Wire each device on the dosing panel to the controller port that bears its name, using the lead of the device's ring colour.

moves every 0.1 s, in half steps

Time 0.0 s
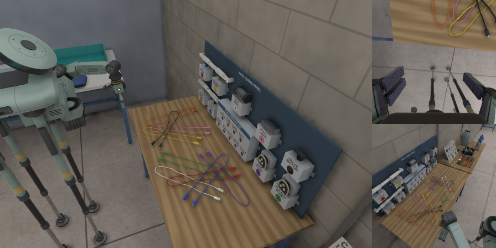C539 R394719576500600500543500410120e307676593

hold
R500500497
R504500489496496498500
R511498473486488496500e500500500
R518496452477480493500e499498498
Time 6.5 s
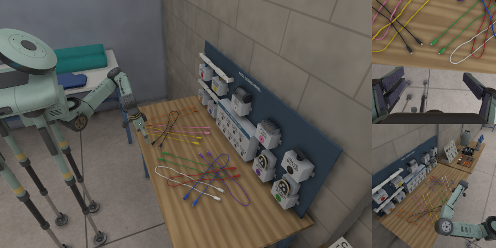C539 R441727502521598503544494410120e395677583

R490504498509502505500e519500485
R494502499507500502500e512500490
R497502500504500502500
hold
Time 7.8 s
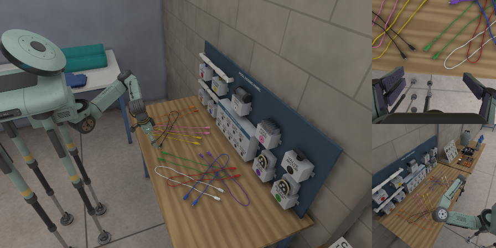C539 R454727494518598508541500409120e412677575

B540461490
B542460489
B544459488
B543459489
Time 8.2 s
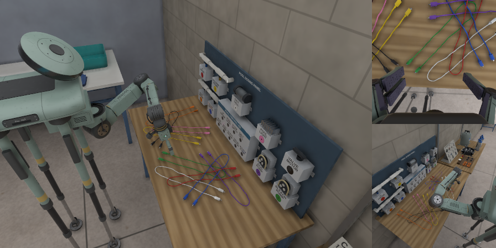C539 R478727481518598508538500408120e437677564

B543459489
B540462490
B534467491
B529472493
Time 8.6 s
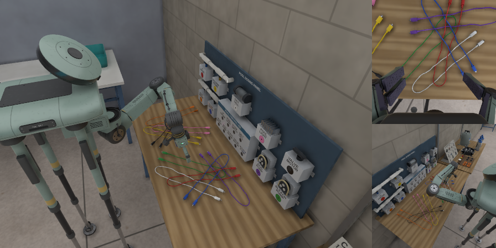C539 R498727468518598507536500407120e461677552

B523478494
R500500500 B516485496
B509492498
hold
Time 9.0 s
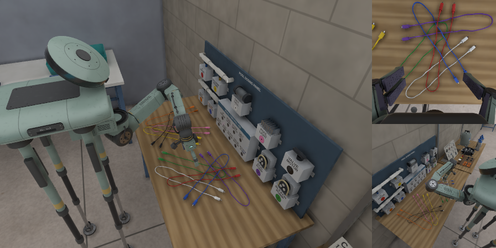C539 R506728464518598507535500406120e472677546

hold
hold
hold
R503502503500498500460
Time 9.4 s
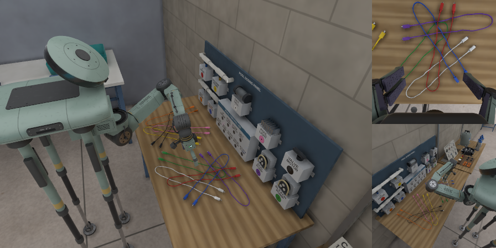C539 R506727464519598507535500406120e471677547

R513504520500488500460
R527510540500474500460
R543520566498448501460
R556528586498424501460
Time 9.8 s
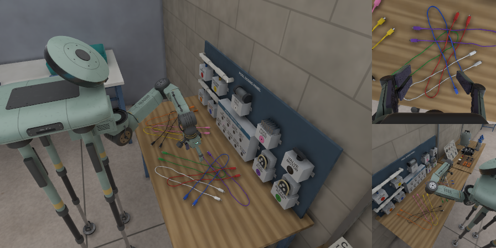C539 R512730474515598511559500419094e469678550

R561534595500412500460e477496519
R558534592500410500460
R553534585500410500460
R552536581500410500460
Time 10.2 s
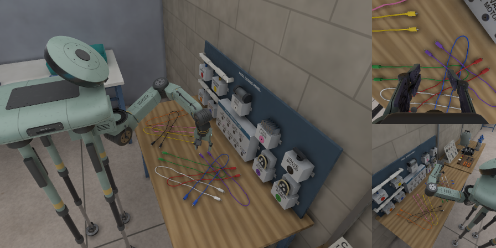C539 R524738493505598517596500472057e466679553

R549540574500410500468e503508500
R541538564500412500500e506508498
R533538551500416497500e509512498
R524538537500426497500e508518501
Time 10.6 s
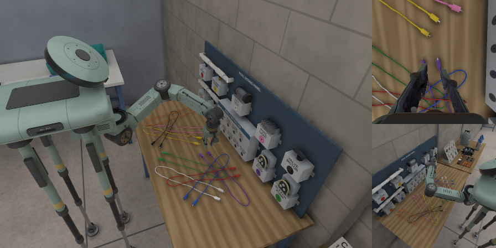C539 R532746505494598517594500534030e467682553

R515534522500450497500e507516499
R509528511500474500500e503510500
R504516505500490500500e503508500
hold
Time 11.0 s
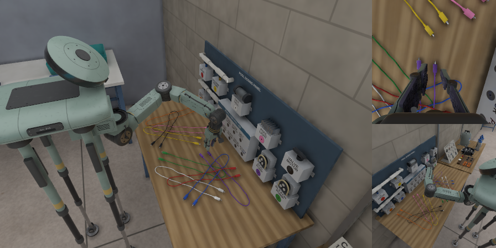C539 R534751508491598515586501550030e468684553

hold
hold
R507514492500502500500
R513532484500504500500
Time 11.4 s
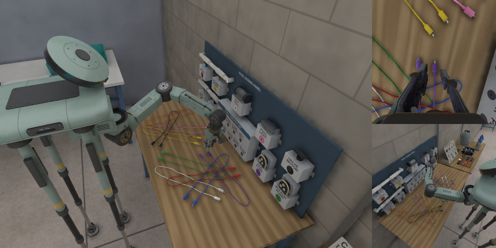C539 R535753507491598515587500549030e468685553

R513548484500504500500
R508552491500504500500
R503550495
R502540499e503514500
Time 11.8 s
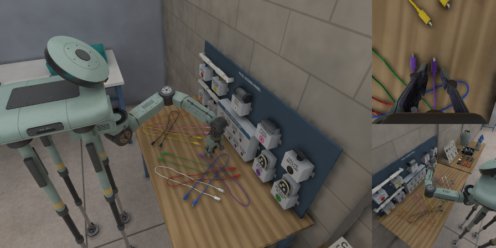C539 R537763505491598515588501548030e472691551

R500526500
R500516500502500499470
hold
hold
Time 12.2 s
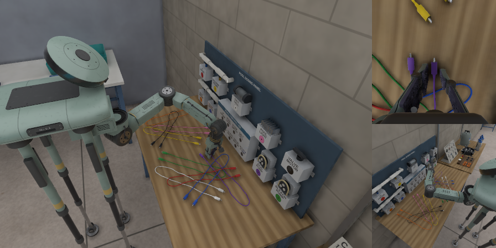C539 R536766505491598516588500547023e472692551

hold
hold
hold
hold
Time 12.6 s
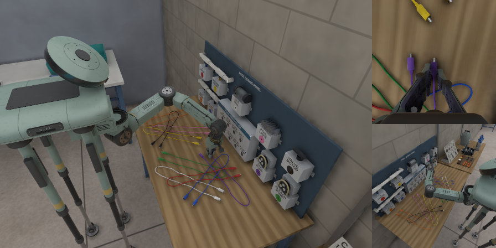C539 R537766505491598516588500548013e472692551

hold
hold
R500500500
R500496500
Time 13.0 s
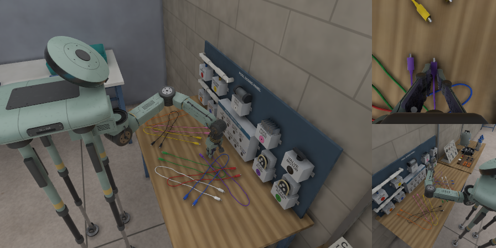C539 R537766505491598516588500548013e472692551

R503480500
R503460500500502500500
R486434496500506500500
R462418492500514500500e472452513
